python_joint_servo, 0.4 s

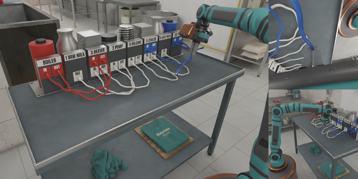R joints 1 6 89 17 95 -118, 681 53 170, -17 29 -94, -89 -46 2, 7. Camera -304 639 568, 84 -21 -51, -23 -97 2
arm.servo_j([0.017, 0.101, 1.559, 0.291, 1.658, -2.060])
arm.gripper.move(0.007)

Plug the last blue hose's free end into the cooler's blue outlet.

arm.servo_j([0.151, 0.155, 1.628, 0.471, 1.768, -2.236])
